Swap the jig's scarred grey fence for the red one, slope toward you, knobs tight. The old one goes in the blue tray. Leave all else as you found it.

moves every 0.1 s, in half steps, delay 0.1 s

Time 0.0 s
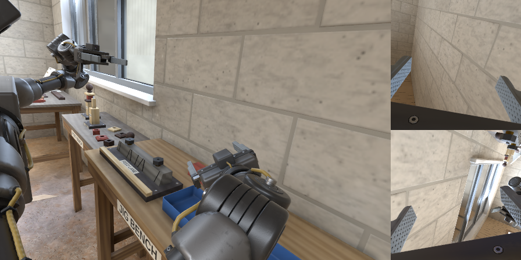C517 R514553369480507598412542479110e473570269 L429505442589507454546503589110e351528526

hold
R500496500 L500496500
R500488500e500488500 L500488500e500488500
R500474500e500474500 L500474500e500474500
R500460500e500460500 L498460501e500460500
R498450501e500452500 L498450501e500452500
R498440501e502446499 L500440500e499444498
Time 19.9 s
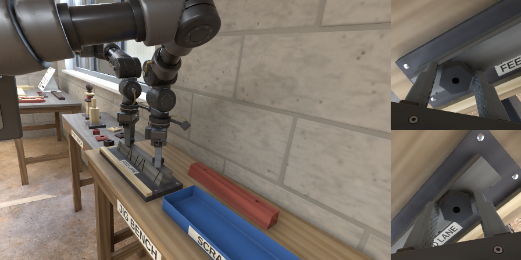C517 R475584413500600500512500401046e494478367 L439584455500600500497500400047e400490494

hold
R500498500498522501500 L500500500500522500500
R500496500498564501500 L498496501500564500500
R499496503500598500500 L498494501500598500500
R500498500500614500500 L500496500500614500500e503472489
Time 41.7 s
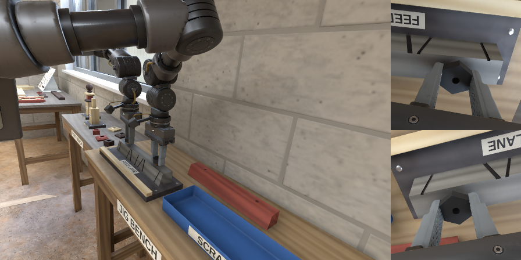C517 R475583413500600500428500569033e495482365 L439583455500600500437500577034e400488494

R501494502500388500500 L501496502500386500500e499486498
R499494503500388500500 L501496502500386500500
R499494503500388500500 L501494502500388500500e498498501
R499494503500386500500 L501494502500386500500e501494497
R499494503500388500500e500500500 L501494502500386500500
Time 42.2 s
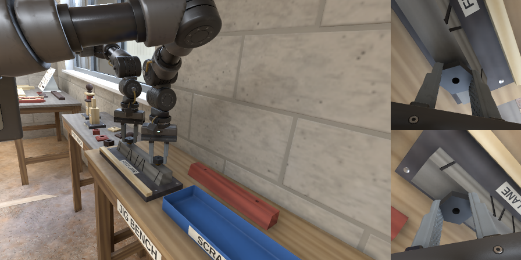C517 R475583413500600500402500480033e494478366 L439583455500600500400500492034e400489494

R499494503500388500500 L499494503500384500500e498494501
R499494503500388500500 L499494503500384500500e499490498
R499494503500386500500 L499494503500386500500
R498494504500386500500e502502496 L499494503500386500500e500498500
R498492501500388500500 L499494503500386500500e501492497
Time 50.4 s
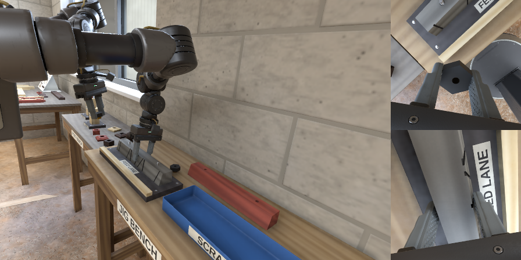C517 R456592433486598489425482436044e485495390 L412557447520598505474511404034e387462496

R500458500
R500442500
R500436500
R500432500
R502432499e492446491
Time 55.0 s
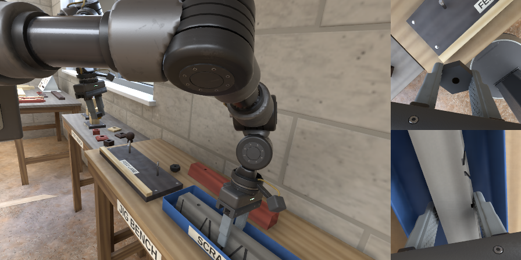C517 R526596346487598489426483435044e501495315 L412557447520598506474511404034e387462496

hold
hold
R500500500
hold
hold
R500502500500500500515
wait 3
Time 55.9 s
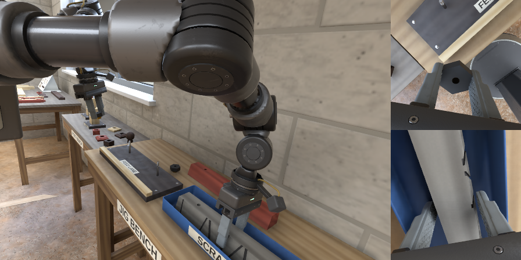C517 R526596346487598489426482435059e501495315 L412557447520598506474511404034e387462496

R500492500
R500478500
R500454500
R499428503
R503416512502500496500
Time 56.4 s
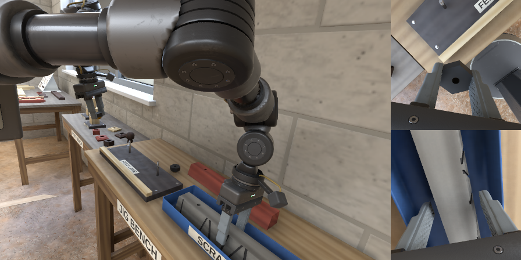C517 R526592346487598489426482435059e501493314 L412557447520598505474511404034e387462496

R510424527505500490500
R518446548510502482500
R526472569517502473500
R534490585521502469500
R535498591521504466500
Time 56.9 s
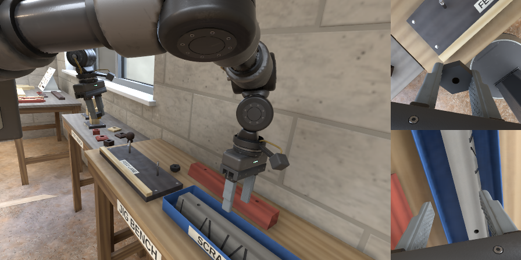C517 R530576355498600495425496434059e499486311 L412557447520598506474511404034e387462496

R535498591523504465500
R534496589523504465500
R527496575520502471500e504504514
R520496556515502479500
R512498530509500488500
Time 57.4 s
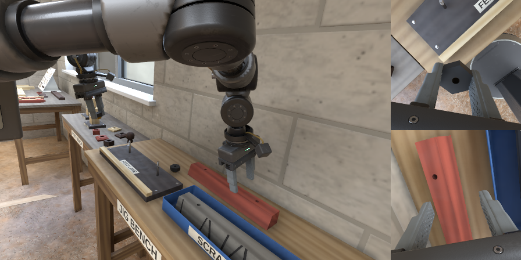C517 R538576377526596513426528439059e500487314 L412557447520598506474511404034e387462496

hold
R499500503
hold
hold
R499504506496500505510
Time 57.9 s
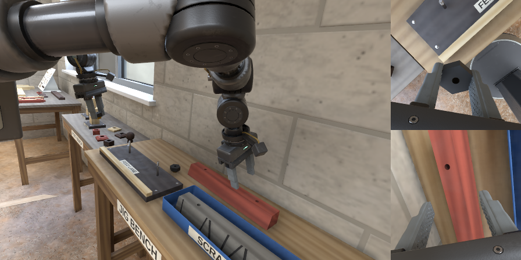C517 R539576381531593517428535440059e500488315 L412557447520598506474511404034e387462496

R495508515493500511500
R490516530488500519500
R486520542483500527500
R483524548480500533500
R482524551478502537500
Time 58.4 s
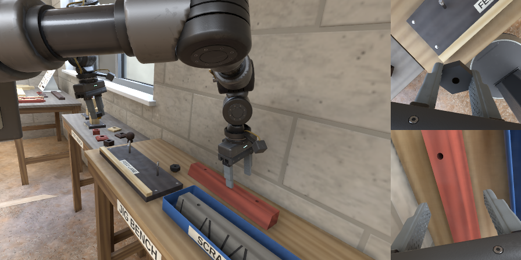C517 R537579387517598508424518438069e502488327 L412557447520598506474511404034e387462496

R483526548477502535500
R482528547479500531500
R485538537486500523500
R490548525492500517500
R496556509
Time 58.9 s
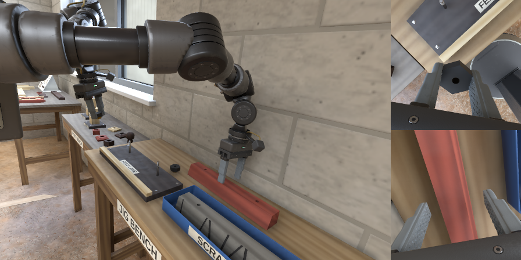C517 R533587398491599492423488438069e499494360 L412558447520598505474511404034e387462496

R501554502498500504500
R502542499
R500526500
R500510500
hold
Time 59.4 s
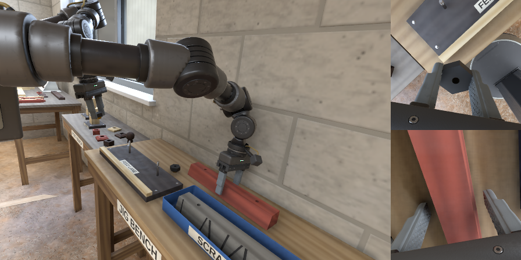C517 R533597399487599490423484438069e497504368 L412557447520598505474511404034e387462496

hold
R500500500
hold
R500500500500500500460
R500498500500500500460
R500498500500500500460
R500500500500500500460
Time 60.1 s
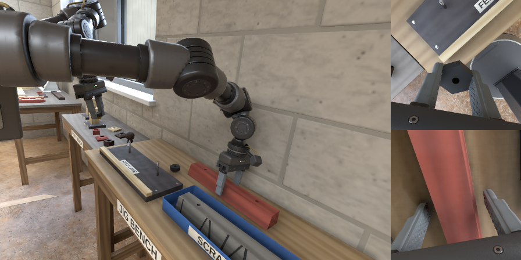C517 R533597399488599490423484438067e497504368 L412557447520598505474511404034e387462496

R500500500500500500460
R500500500499500498490
R500496500499500498490
R500490500500500500490
R500470500
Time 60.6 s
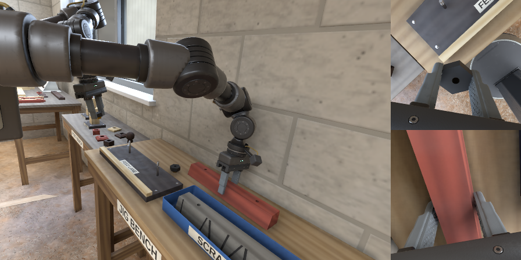C517 R533597399488599490423484438045e497504368 L412557447520598505474511404034e387462496

R498444501
R490426504
R477418509
R453428519
R428448532500500500500e500446477
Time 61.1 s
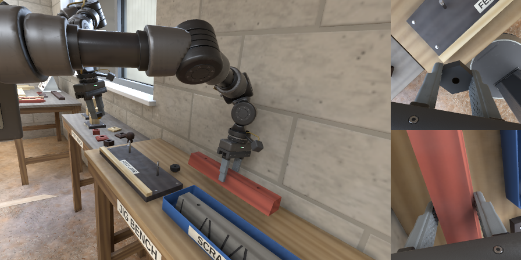C517 R531585399488599490423485438045e498494365 L412557447520598505474511404034e387462496

R406468542500498500500e496452486
R395476546
R389478549
R389478552e488476519
R390480551501498502500e483472529
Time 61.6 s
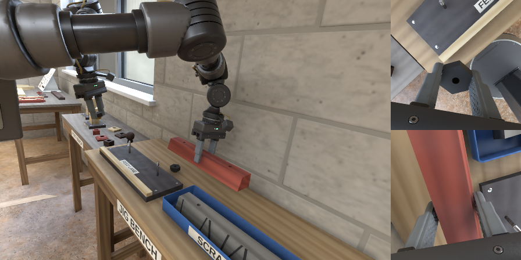C517 R509576409489599490424485437045e497484362 L412557447520598505474510404034e387462496

R389480549e482476535
R389482549
R394484549500498500500
R399492546
R404498543
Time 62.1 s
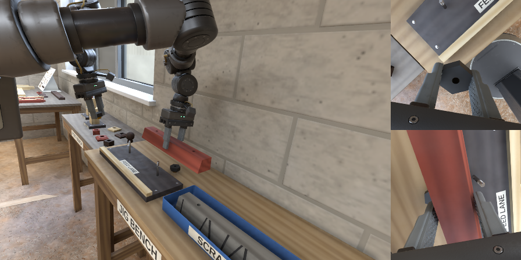C517 R483572421489599490424485436045e492480371 L412557447520598505474511404034e387462496

R409504539
R414506539
R426512532
R445518525
R467522515
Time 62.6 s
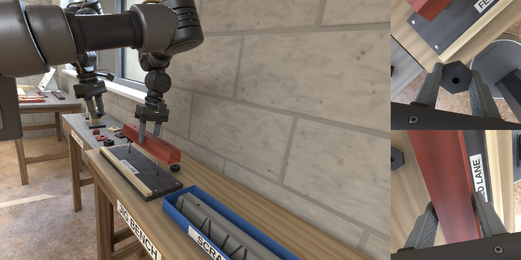C517 R461573431489599490424485436045e486482384 L412557447520598505474511404034e387462496

R485520507
R497512502
R502504499
hold
R499498498
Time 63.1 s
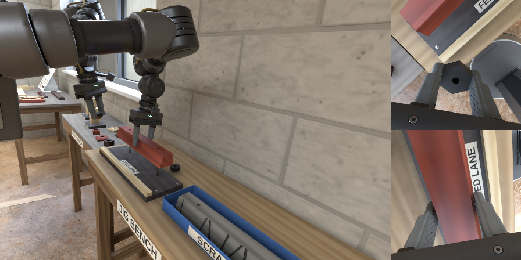C517 R456577433489599490425485436045e485485387 L412557447520598505474511404034e387462496

hold
hold
R500502500
R499506498
R499510498
R499510498
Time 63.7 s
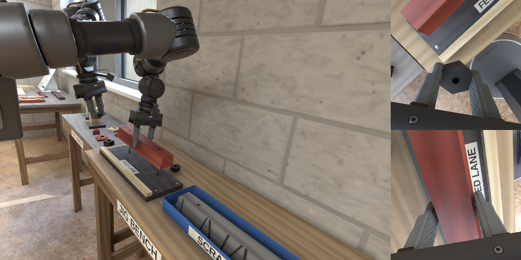C517 R456578433489599490425485436045e485486387 L412557447520598505474511404034e387462496

R500510500
R500508500
R500508500
hold
R500502500
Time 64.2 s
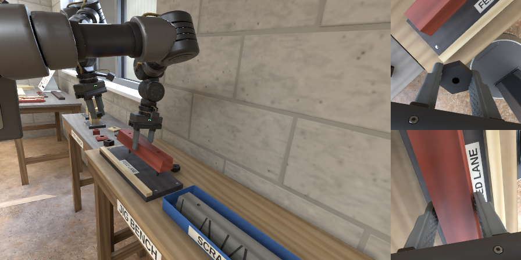C517 R456581433489599490425485436045e485488388 L412557447520598505474511404034e387462496

hold
hold
hold
R499504498
R499514498
R499530498
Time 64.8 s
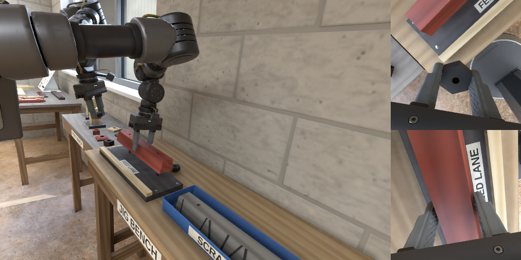C517 R456582433489599490425485436045e485488388 L412557447520598505474511404034e387462496

R500542500
R500542500
R500536500
R500522500
R499512498
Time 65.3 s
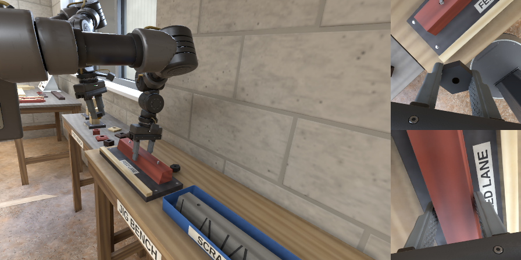C517 R456592433489599490425485436045e485495389 L412557447520598505474511404034e387462496

R500502500
hold
hold
R500504500500500500515
hold
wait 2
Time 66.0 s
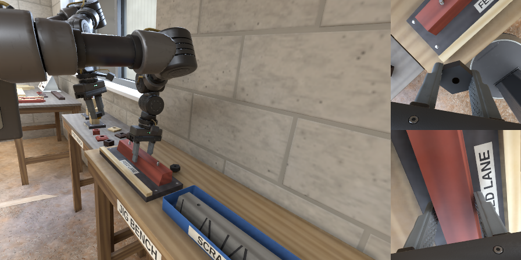C517 R456593433488599490425485436053e485496389 L412557447520598506474511404034e387462496

hold
hold
R497490499
R499476498
R502454499500498500500e500460493
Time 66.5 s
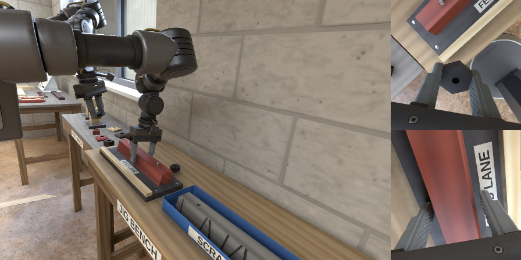C517 R456592433489599490425485436060e485496389 L412557447520598505474511404034e387462496

R504432500502496499500
R517426497507486496500
R537440491514470492500
R563464485521452485500
R585486481526436477500
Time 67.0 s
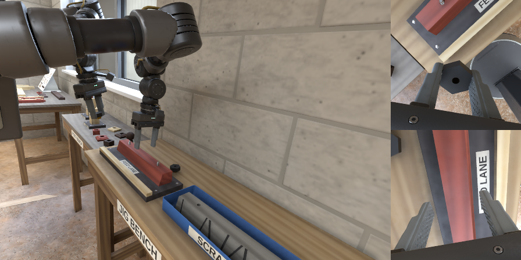C517 R461578432494600495434492425060e486484385 L411557447520598505474510404034e387462496

R593500480527430472500
R593502480524428466500
R578502482519440470500
R558500488513454475500
R534500493508472483500
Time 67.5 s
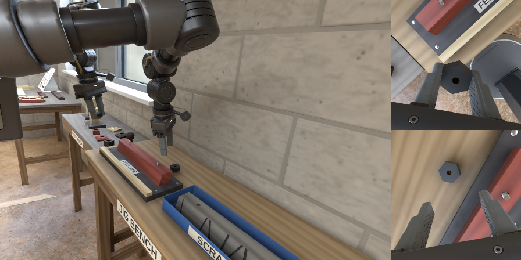C517 R482577427514597518485520403060e494480368 L412557447520598505474511404034e387462496

hold
hold
R498500501
hold
R500500500498500501494
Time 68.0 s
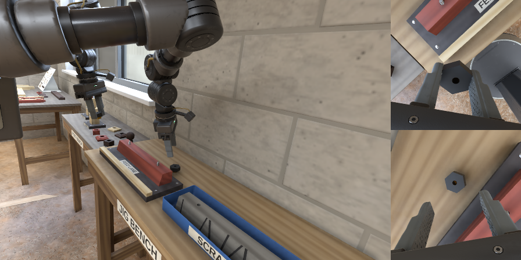C517 R485577427518596521494523403060e495480364 L412557447520598505474511404034e387462496

R503504501496500505500
R506508506493500507500
R509516511487502513500
R512522516480502517500
R513532518477502519500
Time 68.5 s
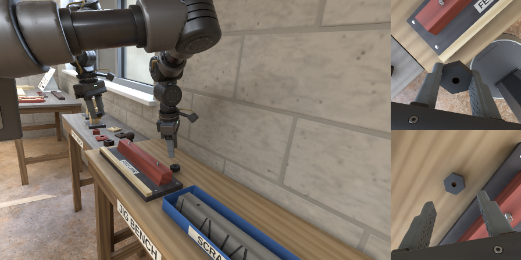C517 R486579428512598514492515401054e495481366 L412557447520598506474511404034e387462496

R512540516477500519500
R509552511484500512500
R506562506491500508500
R501564502
R502556499
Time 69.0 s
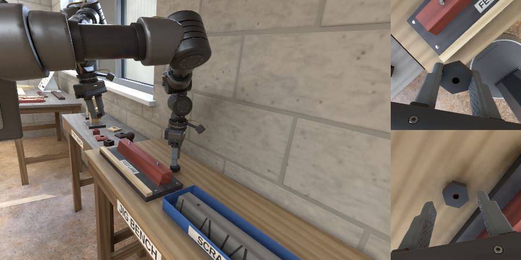C517 R489591431500600500491500400054e492490377 L412557447520598505474511404034e387462496

R500540500
R498524501
hold
hold
hold
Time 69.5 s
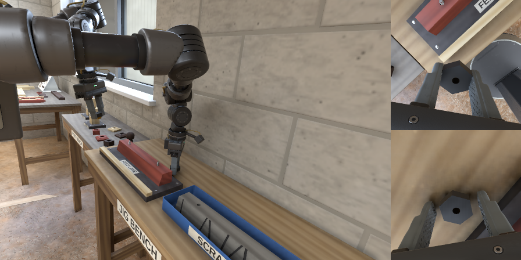C517 R489599431500600500491500400054e491496379 L412557447520598505474511404034e387462496

R502500499500500500460
R502500499500500500460
R500500500500500500460
R498500501500500500460
R498500501500500500490
R499500498500500500490
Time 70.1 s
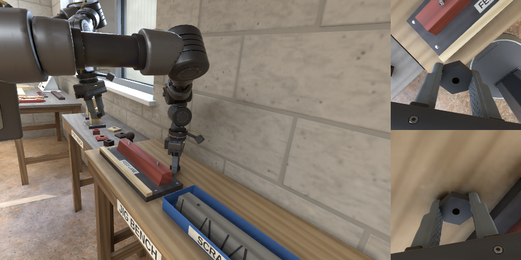C517 R489599431500600500491500400033e492496379 L412557447520598505474511404034e387462496

R499496498500500500490
R500486500 L508504502498498501500
R500468500e497472499 L518510506498494504500
R500442500 L534520510497488507500
R500418500 L549528515495482508500
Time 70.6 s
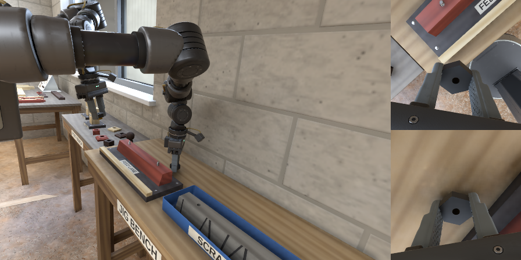C517 R489596431500600500491500400033e492494379 L413558447518598505476509403034e387464497

R496406493500498500500 L564538517493476511500
R488412484498494501500 L571540520492474514500e525544499
R472434463498486501500 L574542520494474513500e530542488
R458458444500478500500 L573542519496474512500e533538482
R446484428500472500500 L561544514495476510500
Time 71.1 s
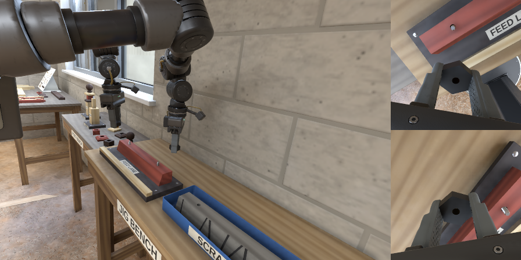C517 R486576428500600500496500400033e491479373 L428567452507600502494502400034e393474497

R445500426500472500500 L548542510496482509500
R455518443498478501500 L529538508499490506500
R472526466498486501500 L515534505
R486526485 L505524504500498500500
R495520496 L501516502
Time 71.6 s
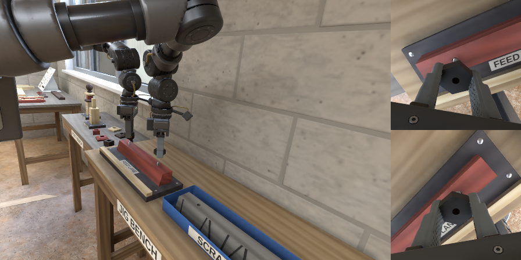C517 R475577413500600500515500401033e495477364 L439577455500600500507500400034e399483493

R500510500 L500506500
hold
hold
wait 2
R500502500 L500502500
R500506500 L500504500
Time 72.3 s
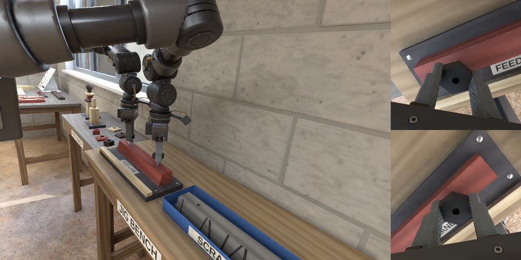C517 R475580413500600500516500401033e495479364 L439580455500600500508500400034e399485493

R502510499 L500508500
R500512500 L500510500
R500512500 L500514500
R500512500 L500512500
R500510500 L500512500
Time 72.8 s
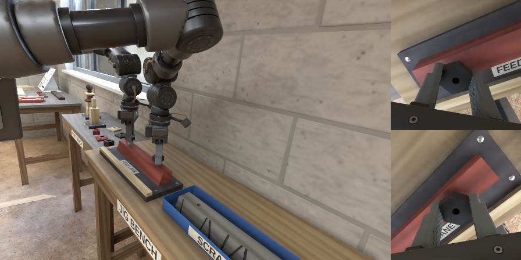C517 R475582413500600500516500401033e495481365 L439582455500600500508500400034e400486493

R500508500
hold
R500500500 L500500500
hold
hold
